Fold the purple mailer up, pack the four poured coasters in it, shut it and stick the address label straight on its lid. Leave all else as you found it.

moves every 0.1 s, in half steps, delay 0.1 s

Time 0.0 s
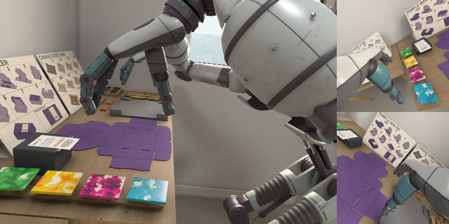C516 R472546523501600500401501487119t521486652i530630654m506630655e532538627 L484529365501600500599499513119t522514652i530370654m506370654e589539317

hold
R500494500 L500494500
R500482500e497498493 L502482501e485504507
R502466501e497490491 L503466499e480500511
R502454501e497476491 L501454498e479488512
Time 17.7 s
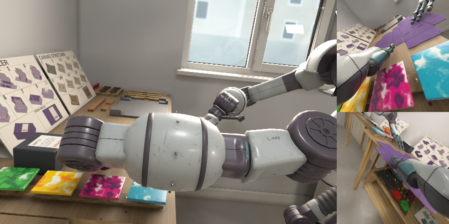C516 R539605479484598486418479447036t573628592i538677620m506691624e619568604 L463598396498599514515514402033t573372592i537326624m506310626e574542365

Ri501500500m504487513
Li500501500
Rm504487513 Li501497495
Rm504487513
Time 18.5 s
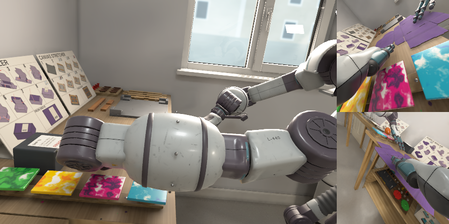C516 R539602479484598487417480447032t573628592i538677619m510682633e618567604 L463598395498599514515514402033t573372592i537326624m506310626e574542365

R444498515502506494500m499492507 Li500501500
R456526511501506496500m498497502 Li500496495
R478546507m498499501
R495542504m497496503
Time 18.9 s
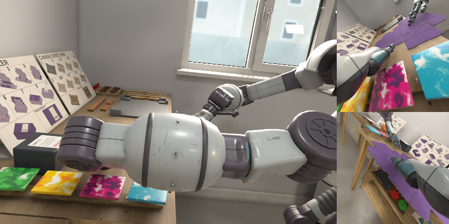C516 R531603481484598487416480450032t573628592i537677620m512683632e615566603 L463598395498599514515514402033t573372592i537327625m506310626e574542365

Rm496495505 Li500501500
Rm495494507 Li500501500
Rm494493508 Li500501500
Rm494493508 Li501494492
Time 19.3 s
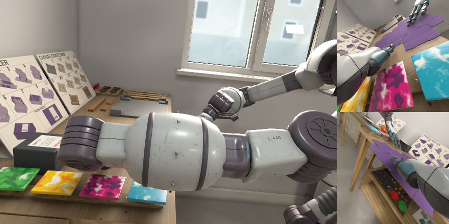C516 R530605481482597486416478450035t573628592i537677620m511690625e617568603 L463598396498599514515514402032t573372592i537329628m506310626e574542365

R502498501m493493508
R503476502m493493508
R502466501m494493508
R502468501m497496504
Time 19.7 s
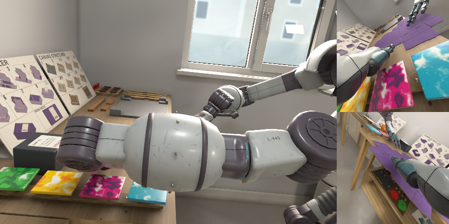C516 R531602481484598488416480450033t573628592i537677620m504685630e616567603 L463598395498599514515514402033t573372592i537326624m506310626e574542365

R490478500502500497500m502503497
R472490502501498498500m503506494e480484494 Li500501500
R470506501m503505494 Li500497495
R483522500
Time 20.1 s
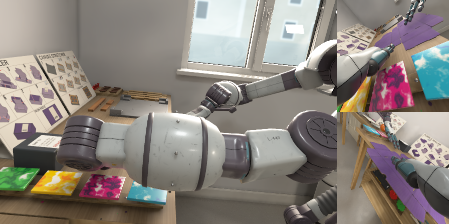C516 R527599482486598489415482450034t573628592i537677620m505688628e613564602 L463598395498599514515514402032t573372592i537328626m506310626e574542365

R497536501
R501542503
R502534501 Li501496495
R504522501m501499502 Li500501500
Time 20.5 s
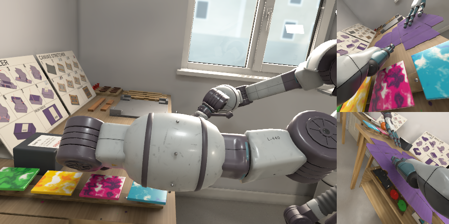C516 R526605482485598488416481450037t573628592i537678619m506693622e613566601 L463598396498599514515514402033t573372592i537326624m506310626e574542365

R509516501m501498503 Li501497495
R514512500i501498503m501496505
R517510500m501495507
R518508498i501496505m501494508
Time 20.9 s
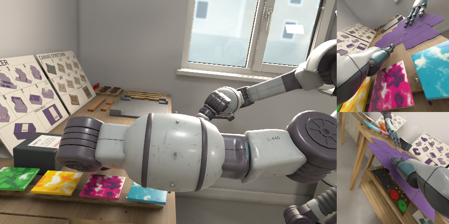C516 R528606482484598487416480450039t573628592i537680616m506695618e616567602 L463598395498599514515514402033t573372592i537326624m506310626e574542365

R514508500m501493509 Li500501500
Rm501493509 Li500497495
Ri501496505m501492510
Ri500495505m501491511
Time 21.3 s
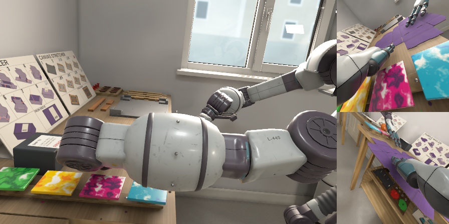C516 R530606482484598487416480450039t573628592i538679617m506694620e617568602 L463598395498599514515514402033t573372592i537328626m506310626e574542365

R503512499i500495505m501491511
R499522497496500502500i500495505m501490511
R495534494486500513500i500495506m501490511 Li500501500
R490542493484500520500m501489512e545540502 Li501496495
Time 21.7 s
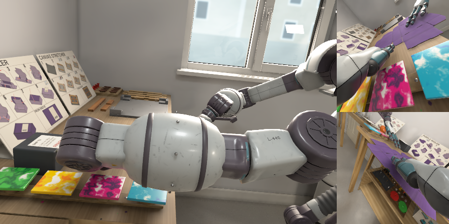C516 R529608481477596481417471452036t573628592i538677619m506692623e621571603 L463598395498599514515514402033t573372592i537327625m506310626e574542365

R486544493485500526500m501488512e547548496
R484542491486500527500m501488512e551556486
R481538492490500529500 Li500501500
R480534494494500530500i500498502 Li500501500
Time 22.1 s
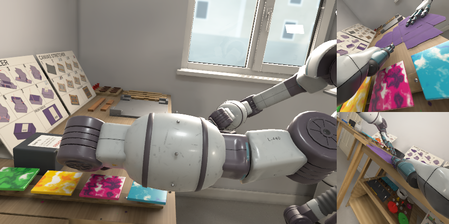C516 R524614479456585470427447457033t573628592i538675622m507687629e633583601 L463598395498599514515514402033t573372592i537326624m506310626e574542365

R479530495497502532500t499501500m500492508 Li500501500
R477526499501502534500i499500500m500493507 Li500494492
R474522502503502534500m500494506 L497502501
R481518504506502523500i500501499m501495505 L489506524500504500500
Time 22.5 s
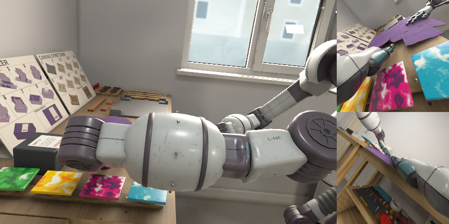C516 R520616478438572468441431458032t573628592i538675622m506686630e643595593 L463598395498599514515514402033t573372592i537328626m506310626e574542365

Rt499500500i500501499m501496504 L476514556503508499500
Ri500501499m501497504 L474514577503510499500
Ri500501499m501497503 L483510578500508500500
R497510501i500501499m500497503 L494504569500506500500i500501500
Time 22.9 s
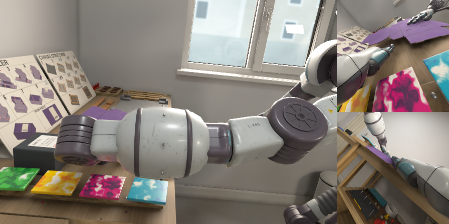C516 R518617478433567469446427457034t572628591i538677620m508688628e648602588 L459600407499599516510516402033t573372592i537326624m506310626e568538378

Rt499500501 L502502560500504500500i501497495
R504504498502500487500m499497504 L503502541
R513500499502500472500m499497504
R519496501503500463500t501500500
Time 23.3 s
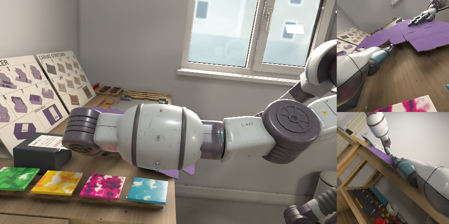C516 R520616478438572469441431458035t571628592i537678619m507690626e644597592 L460600418499599515508515401033t573372592i537326624m506310626e568541382

R520494502506502460500t501500500m499496504e424412557
R519492504508500460500 Li500501500
R518490505511500459500t501499500 Li500496495
R517488507514500459500t502499500
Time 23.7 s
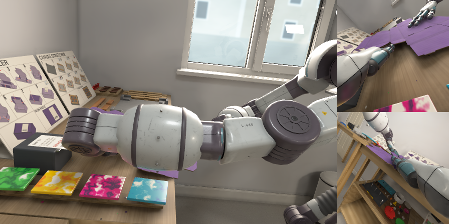C516 R524614479455585472428447456037t573628592i537679618m506692623e634585600 L460600418499599515508515402032t573372592i537328626m506311626e568541382

R516488509520500458500t499500500i500498502m499492508 Lt500499499
R514488507521500459500m499491510 Li500501500
R512490508523500460500i500497503m499491510 Li500501500
R507498507520498468500i500497504m500489513 Lt499499499i500501500
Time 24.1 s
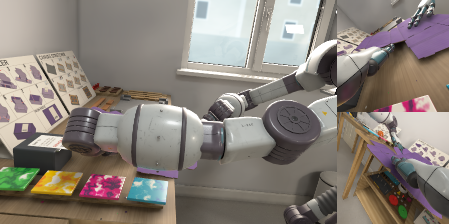C516 R528609480475595481418469452038t572628592i537679617m506694620e622572603 L460600418499599515508515401032t573372592i537328626m506311626e568541381

Ri501496505m500488514 Lt500500499i501494492
Ri501495506m500490512 Lm501499499
R502518501m500488513
Ri501495506m500487514 Lt501500500m501499498
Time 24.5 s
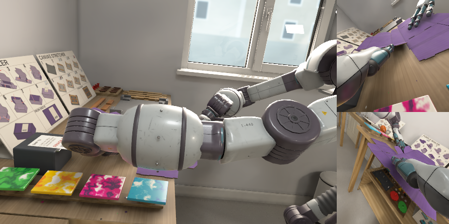C516 R529607481481597485416476451038t572628592i537679617m506693621e617567603 L460600418499599516508516402033t572372591i537326624m506311626e567541382

Rm500487514 L499498504t499500500
Ri501495506m500487514 L500488522500502500500t500500501i500501500m500499498
Rm500487514 L501476537497504501500t501501500i500497495e497492498
R503520502i501495505m500486515 L512456532497510501500m500499499
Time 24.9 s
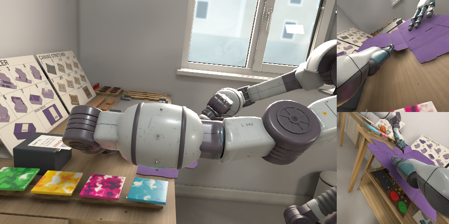C516 R529607481480597485416476451037t572628592i537678619m506692622e617567603 L460598422499599515507515401031t572372592i537328626m506311626e567540382

Rm501486515 L527442517497518501500m501499500
Ri501495505m501485516 L547450503500522500500i503494493m501499499
L560468500500522500500i505493491
Rm501485516 L567492498501518498500i505494491m499500500
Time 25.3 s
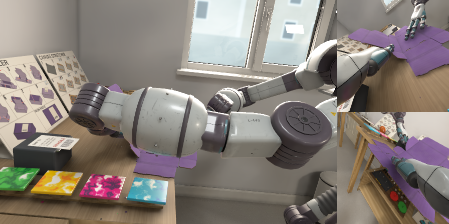C516 R529607481480597485416475451036t572628592i538677620m505691624e618567603 L467588423500599513496513401033t572372591i534327625m507310625e569540375

L567510498501514498500i506495492
Ri500497503m502484515 L561528496501510498500i506496493e540536445
Rm502485515 L557538495i506497493e540534450
Rm502485515 L549542495i506498494e536534459
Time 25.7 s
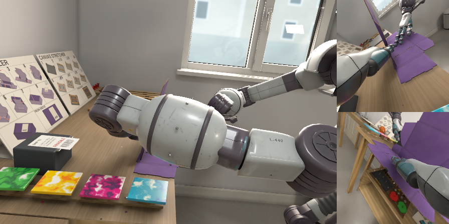C516 R529606481479597485417474451035t572628592i538676620m505691624e618567603 L483590423501599514489514402037t572372591i535320617m506310625e580549359

Ri500497504m502484516 L538542497500504500500i507501497e529530472
L520528499t503501500i506504503e516516484
Ri500498502 L502508501i506503503
Ri500499501m502484515 L474492502i507503505
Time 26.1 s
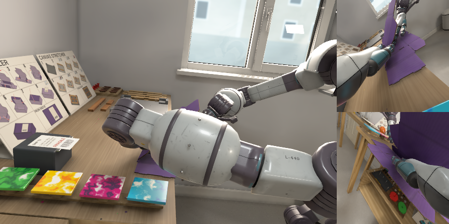C516 R529607481479597485417474451035t572628592i538676621m506690625e618567603 L488595423502599515489515402038t574373592i536319612m506310625e584553355

L447478503i507503505
L433486502497500501500t497498500i504503505
R500524500509500484500i499499501m503484516 L435506496497492501500i501503504
L454526475496484502500i501502503
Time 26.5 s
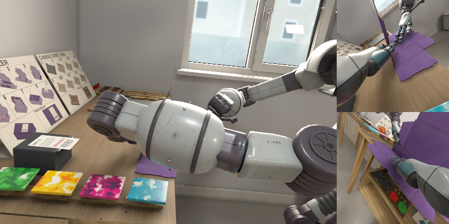C516 R529607481479597485417475451035t572628592i538676621m506690625e618567603 L478592423502599515489515402036t574373592i542322617m506310625e577549363

Ri499500501m502483516 L475532456493478503500t499500500i500502503
Ri499500501 L496524446487476501500t501500500i500499500
Ri499499501m502483517 L506504446481476499500t499500500i496500501e532494439
Ri499500500 L511486456477478499500i495500500
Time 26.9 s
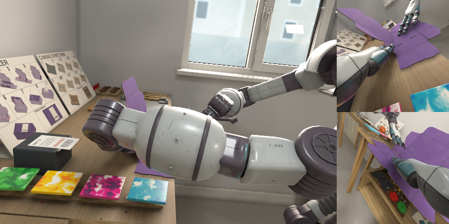C516 R529607481479597485416475451035t572628592i537677620m506690625e618568603 L474597414500600508505508400035t573372592i542323619m506310625e578549362

Ri500499501 L510478468474484499500t499500500
Ri500501499m502483516 L505476482472488498500
Ri500500499 L504476491472490495500i500499500
Ri500501498 L501486498482494498500
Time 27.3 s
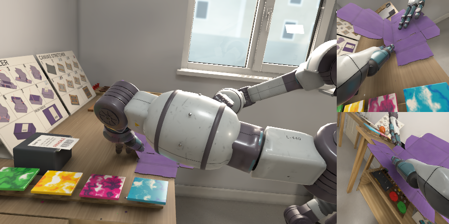C516 R529606481479597485416475451035t572628592i537677621m506690626e618568603 L477592407502599488517488402035t572372592i538323619m506310625e581544354

Ri500502496
Ri500500499
Li500500499
Rm502482517
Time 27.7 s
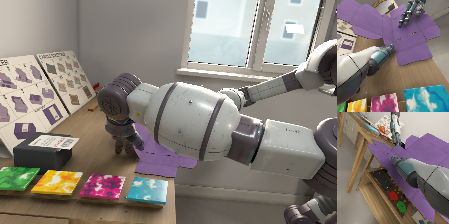C516 R529606481479597485416475451036t572628592i537678618m506690625e618568603 L477590407502599483518483403035t572372592i538322620m506310625e580541353

Ri500500501 L497502501i500500499
L497504501
L496506499i500500501
hold
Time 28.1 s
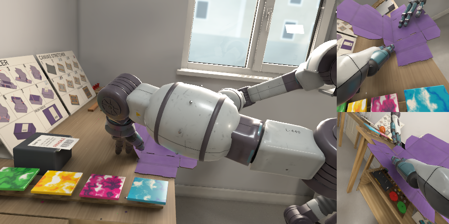C516 R529606481479597485416475451036t572628592i537678619m506690625e618568603 L477590407502599483518483403035t572372592i538323619m506310625e580541353

hold
L497502501
Li500500499
R498524506514494487500m502481517 L509496501499504497500
R493526514525488493500 L530484502499508497500i500500499
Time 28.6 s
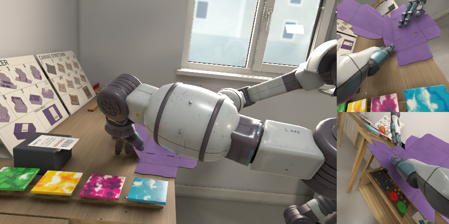C516 R529607481479597486417475451035t572628592i537677619m506690625e617567603 L477590407503599483518483403035t572372592i538323620m506310625e580541353

R493526517525488493500 L547476506500506500500
R498524511518494488500 L561478510e534502451
Rm502481518 L567484522501496498500i500500501e537504450
Ri500498502 L569488533501488498500e536506455
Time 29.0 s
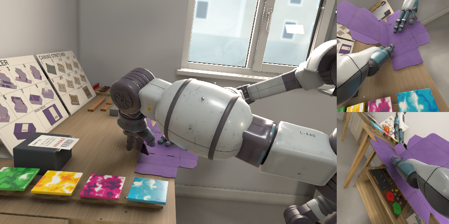C516 R527607484475596493421475444036t572628592i537679618m506690625e617565604 L486586408502598482515482403035t572372592i537323619m506310625e585542346

L566492548501484498500i502499500
L561494559501480498500i502499499
Ri501498502m503482517 L539504566501480498500m503498498
Ri501498503 L508516566501480498500i500499499m503497497
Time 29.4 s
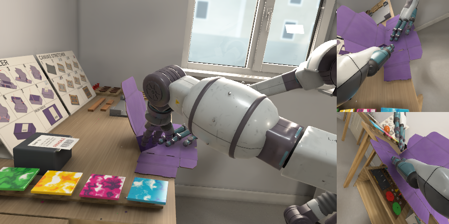C516 R527606484475597493421475444035t572628592i537678618m505689626e616565604 L501583417504598482527482405034t572372592i538322620m504313628e592543338

L489526555501482498500i500500499m502498497
Ri501497503 L485526536501486498500i500500499m501498497
Ri500498502 L489520516i500501500
Ri500497503 L494512505m499500499
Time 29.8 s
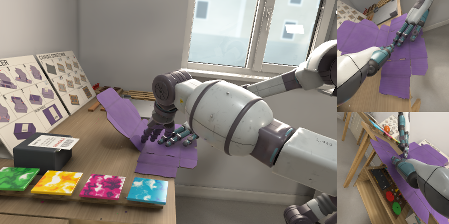C516 R527606484475597493421475444036t572628592i538678619m506690625e616565604 L502587429507598484539482410036t572372592i538323619m508310625e590547342

L500490493498504499500m498501501
L509458480494512498500e495470489
Ri500497504m503482518 L510444478491520499500e490460493
L505456489489528498500m499501501
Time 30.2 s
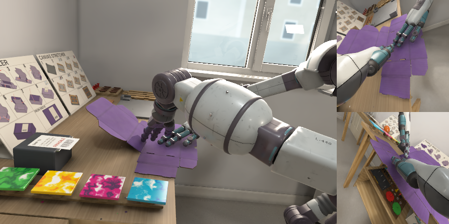C516 R527606484475597493421475444035t572628592i538678618m506689626e616565604 L503582427506598481534480408035t572372592i538323619m506310625e589542341

L494476505491534499500m500500501
Rm503483516 L483488517492536502500
R504510498504502481500 L474494523494534505500
R510480490493510475500m503483516e476482493 L468498522495534507500
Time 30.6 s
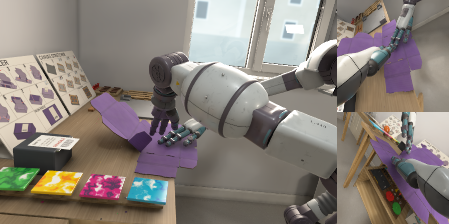C516 R528606484475597492421475444035t572628592i538678619m506689627e617565604 L501576428499597475511475404035t572372592i538323619m506310625e583539347

R512460486491510474500 L466498518497534508500
R507456493497506483500i500501499m502484514 L468496519498534511500
R524472504501500496500i500502498m500490508 L471498521498534511500
R561494518499494504500i500502498m499500499 L471496521498532511500
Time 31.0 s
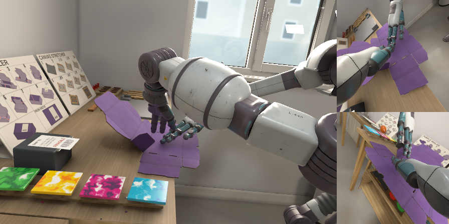C516 R530598482484598488416480450026t572628592i538676621m509672643e615562605 L494575432486596475488473404035t572372592i538323619m506310626e578538355

R588512524496490512500m498513489 L472494527498532511500
R598518524493492517500i500500499m498515487e590500557 L474494528498534511500
R596524515490494518500m498511489e592504549 L472494530498534511500e480486532
R592528508490496518500m499507492 L474496528498534511500e480484532
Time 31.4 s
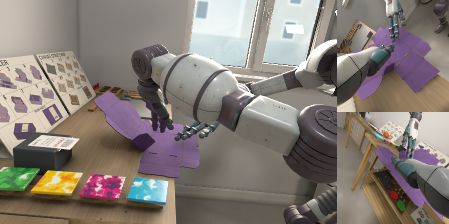C516 R545600486477596484420472447032t572628592i538677620m507683634e628562613 L488574437475594478469471409035t572372592i538323619m506310626e575537360

R584534502489498516500 L475494529499532509500e482486534
R575544501489500516500e586520520 L480498530499530509500
R561554503490500515500e579522513 L480496532499530509500
R537570506490500510500e567530502 L480496532498530511500
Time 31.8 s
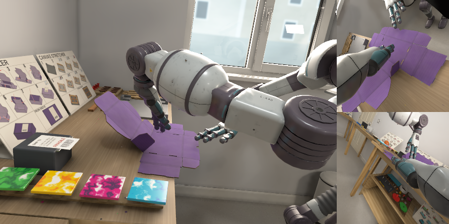C516 R563607487465591476425458448035t572628592i538677619m506689626e647565620 L482573444464592485450467420035t572372592i538323619m506310626e571534367

R518574505494500505500e549532495 L483506532499530509500
R505546503498500503500 L487530523498520506500
L494554513498510503500
L498562503499504502500
